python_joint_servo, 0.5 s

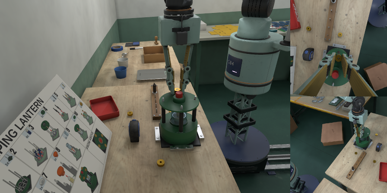R joints -29 40 96 0 43 136, 736 396 178, 0 0 -100, -96 28 0, 23. Torso joints 233. Base. Camera 1049 998 525, -26 -83 -49, -94 33 -6
arm.servo_j([-0.512, 0.703, 1.682, -0.003, 0.758, 2.369])
arm.gripper.move(0.023)
torso.move(0.233)
base.move(0.000, 0.000, 0.000)

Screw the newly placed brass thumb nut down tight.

arm.servo_j([-0.512, 0.703, 1.683, -0.004, 0.756, 2.279])
arm.gripper.move(0.038)
